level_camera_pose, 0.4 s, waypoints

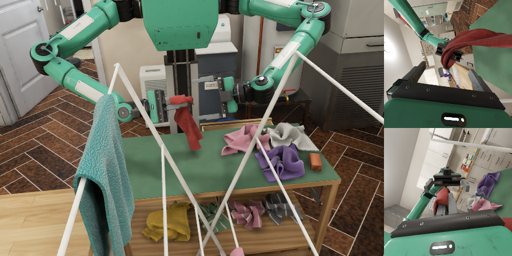R -42 470 924, 97 -20 -14, 11 85 -52, 4. L 5 453 910, -97 20 15, 13 92 -37, 110. Base. Camera 1531, -2 53 85, 100 4 0
R489617481597480486511585448004 L501613478403520515513592463110 B500500500

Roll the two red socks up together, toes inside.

R489617481597480486511585449000 L488616480403520515513592463110
